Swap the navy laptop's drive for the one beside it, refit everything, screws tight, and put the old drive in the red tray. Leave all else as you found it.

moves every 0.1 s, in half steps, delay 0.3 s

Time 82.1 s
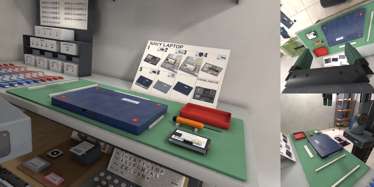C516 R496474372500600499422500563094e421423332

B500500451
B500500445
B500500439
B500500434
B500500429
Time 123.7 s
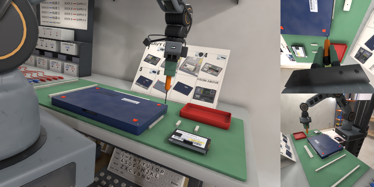C516 R531528416500600500544500590018e482445355

R500500500500624500500
R502498499500622500500
R502500499500614500500
R502504499500574500500
R500508500500520500500
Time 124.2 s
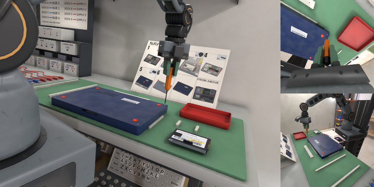C516 R531527416500600500600500499018e483445355

R500508500500456500500
R498504501500406500500
R498504501500380500500
R498506501500374500500
R499506498500374500500
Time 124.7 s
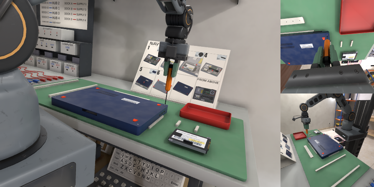C516 R531528416500600500598500478018e483445355

R499506498500376500500
R499506498499376498500
R499506498499374498500
R500506500499374498500
R502506499498374501500
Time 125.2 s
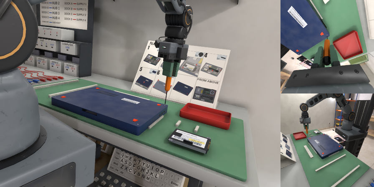C516 R531528416500600500563500578018e483445355

R502506499497374499500
R501506497499376498500
R501506497499374498500
R502506499499374498500
R502506499499374498500
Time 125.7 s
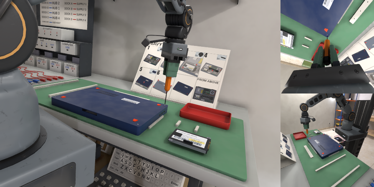C516 R531528416500600500457500590018e482445355

R502506499499376498500
R503506501499376498500
R503506501497374499500
R503506501499374498500
R502506499499374498500
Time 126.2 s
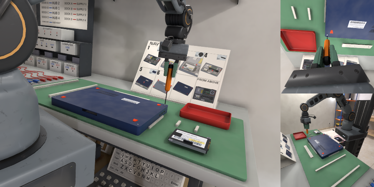C516 R531528416500600500400500501018e483445355

R500506500499374498500
R501506502499374498500
R501506502500374500500
R500506500500376500500
R500506500500376500500
